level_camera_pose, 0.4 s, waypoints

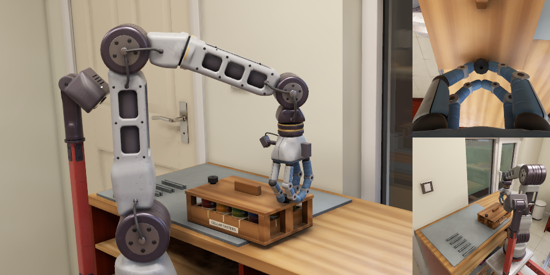R 180 491 1505, 0 100 0, 70 0 71, 20, tips 18 -18 146, 18 18 146, -18 6 142, -18 -6 142. Base. Camera 601, -1 22 98, 100 5 0
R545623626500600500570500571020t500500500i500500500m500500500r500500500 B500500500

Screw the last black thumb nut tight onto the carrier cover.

R541623625500600500599500488006t500516494i500475489m500490496r500509496
